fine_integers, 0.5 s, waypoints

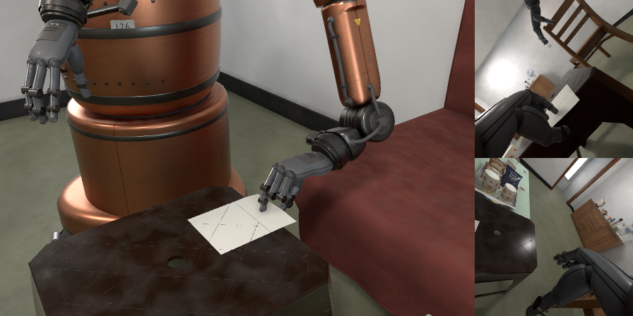R 424 66 632, 0 0 -100, 100 0 0, 81, tips 13 -10 103, 18 89 104, 3 90 105, -11 90 102. L 369 361 443, 34 -37 -86, -61 61 -50, 15, tips 13 -21 104, 13 -60 105, 5 -36 62, -8 -34 55. Camera 962 437 847, -87 -20 -46, -20 98 -3
42447,6613,63240,22230,22198,0,8060,1251,-1033,10330,1776,8897,10428,329,8961,10529,-1056,8988,10219,36863,36077,44301,-10966,26503,-7271,1521,1251,-2066,10419,1261,-6047,10504,510,-3646,6231,-843,-3383,5529

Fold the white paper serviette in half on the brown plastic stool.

42456,6632,63232,22232,22195,2,8060,1251,-1032,10330,1776,8897,10428,329,8961,10529,-1056,8988,10219,37157,35666,44550,-11376,26300,-7216,771,1255,-2496,10441,1257,-5397,10592,512,-3642,6278,-892,-3379,5551
